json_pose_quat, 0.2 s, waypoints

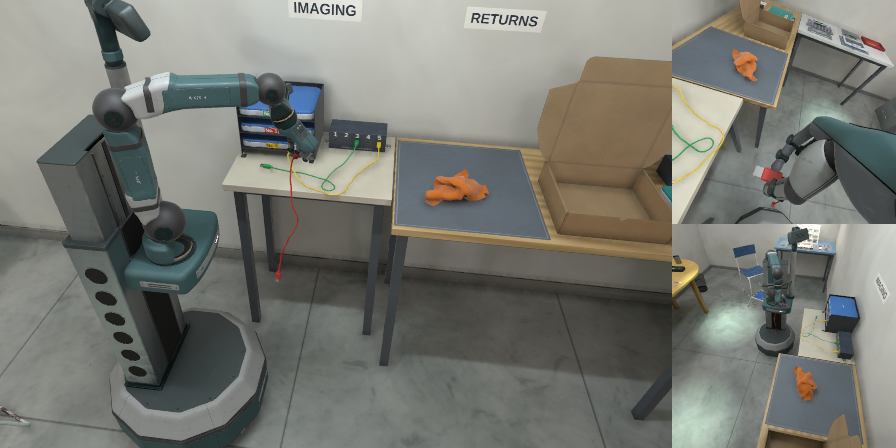R 417 164 1041, -24 37 -90, 89 -28 -35, 6, tips 15 21 125, 21 44 118, 5 40 64. Base. Camera 628 -952 1740, -7 77 -64, 99 11 2
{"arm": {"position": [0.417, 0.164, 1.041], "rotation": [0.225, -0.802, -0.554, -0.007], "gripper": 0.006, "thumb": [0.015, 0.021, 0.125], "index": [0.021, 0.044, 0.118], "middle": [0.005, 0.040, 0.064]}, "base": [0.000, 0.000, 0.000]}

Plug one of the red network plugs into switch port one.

{"arm": {"position": [0.417, 0.164, 1.077], "rotation": [0.227, -0.801, -0.554, -0.007], "gripper": 0.000, "thumb": [0.019, 0.042, 0.121], "index": [0.018, 0.031, 0.110], "middle": [0.006, 0.041, 0.064]}}
